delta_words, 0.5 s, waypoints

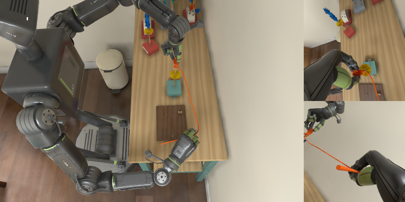R 106 858 317, 58 44 68, 29 -90 34, 0, tips 15 43 124, 23 49 125, 6 48 125, -10 43 56, -22 42 51. L 55 775 648, 14 94 -30, 40 -33 -85, 13, tips 14 -33 124, 23 -58 124, 6 -63 125, -10 -43 56, -22 -42 51. Base. Camera 1056, -7 87 48, 100 8 0

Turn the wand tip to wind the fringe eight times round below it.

R near 2t502515494i498492497m499493496r500500500l500500500 L right 2 down 2 near 4 tipnear 1 open 7t500505500i500495500m500496500r500500500l501500500 B500500500
